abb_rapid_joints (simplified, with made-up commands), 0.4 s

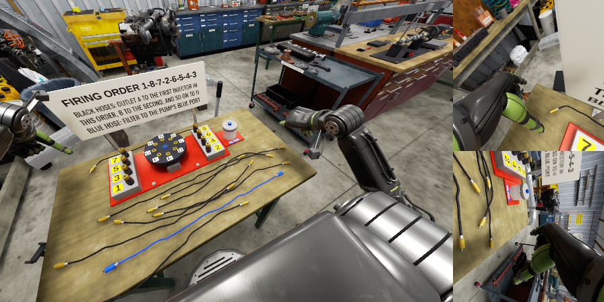R joints -15 49 36 130 46 -76 -35, 398 -474 169, 33 -55 -76, 86 51 1, 72, tips 15 -12 123, 16 105 124, 6 43 74, -10 40 66, -21 39 59. L joints 72 38 -55 67 33 -88 80, 662 373 168, 15 -9 -98, -52 -85 0, 72, tips 15 12 123, 16 -106 124, 6 -43 74, -10 -40 66, -21 -39 59. Torso joints 453. Base. Head -25 49. Camera 94 -33 568, 59 -27 -76, -42 -91 0
T_ROB_R: MoveAbsJ [-14.9,49.2,36.4,129.8,46.5,-75.5,-34.7], v10, fine, tool0;
T_ROB_R: g_MoveTo 71.7;
T_ROB_R: Set_thumb [15.1,-12.3,123.0];
T_ROB_R: Set_index [15.6,105.5,123.8];
T_ROB_R: Set_middle [5.8,43.4,74.0];
T_ROB_R: Set_ring [-9.6,40.1,66.5];
T_ROB_R: Set_little [-21.1,39.0,59.1];
T_ROB_L: MoveAbsJ [71.9,37.9,-55.5,67.4,32.6,-88.3,79.8], v10, fine, tool0;
T_ROB_L: g_MoveTo 71.6;
T_ROB_L: Set_thumb [15.2,12.3,123.0];
T_ROB_L: Set_index [15.6,-105.5,123.8];
T_ROB_L: Set_middle [6.1,-43.1,74.0];
T_ROB_L: Set_ring [-9.6,-40.0,66.5];
T_ROB_L: Set_little [-21.1,-39.1,59.3];
Set_torso [452.9];
Set_base [0.0,0.0,0.0];
Set_head [-24.7,49.3];

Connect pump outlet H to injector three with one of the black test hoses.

T_ROB_R: MoveAbsJ [-14.8,49.3,36.2,129.8,46.4,-75.6,-34.6], v30, fine, tool0;
T_ROB_R: g_MoveTo 71.6;
T_ROB_R: Set_thumb [14.9,-12.0,123.1];
T_ROB_R: Set_index [15.8,105.6,124.2];
T_ROB_R: Set_middle [5.8,43.4,73.8];
T_ROB_R: Set_ring [-9.7,40.2,66.4];
T_ROB_R: Set_little [-21.0,38.9,59.0];
T_ROB_L: MoveAbsJ [71.9,38.0,-55.4,67.4,32.6,-88.2,79.8], v40, fine, tool0;
T_ROB_L: g_MoveTo 71.3;
T_ROB_L: Set_thumb [15.1,12.0,123.1];
T_ROB_L: Set_index [15.7,-105.7,124.2];
T_ROB_L: Set_middle [6.0,-43.1,73.9];
T_ROB_L: Set_ring [-9.7,-40.2,66.4];
T_ROB_L: Set_little [-21.0,-38.3,60.0];
Set_base [1.5,0.8,-1.1];
